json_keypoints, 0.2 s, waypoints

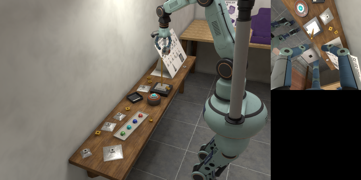R 440 -216 325, 1 -2 -100, 49 -87 3, 44, tips 0 -31 147, 23 13 145, -28 17 147. Base. Camera -73 1186 961, 40 -74 -54, -90 -44 -5
{"arm": {"points": [438.6, -213.1, 445.2, 424.5, -187.9, 324.5, 455.6, -243.5, 326.0], "thumb": [0.0, -31.2, 146.8], "index": [22.6, 12.8, 144.9], "middle": [-27.8, 16.9, 146.8]}, "base": [0.0, 0.0, 0.000]}

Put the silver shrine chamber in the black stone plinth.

{"arm": {"points": [442.2, -208.4, 444.8, 431.1, -189.3, 324.3, 455.5, -232.1, 325.3], "thumb": [0.0, -26.2, 145.7], "index": [22.5, 12.6, 145.0], "middle": [-21.7, 9.8, 144.8]}}
